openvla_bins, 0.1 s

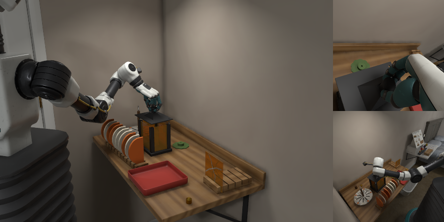R -70 -12 1529, 5 91 40, 96 6 -26, 14, tips 13 37 125, 23 67 125, 4 65 123, -10 40 66, -22 39 60. Base. Camera 666, -1 -95 -30

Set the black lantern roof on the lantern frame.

128 128 128 126 134 128 1 128 128 128 128 128 128 128 128 128 128 128 128 128 128 128 128 128 128
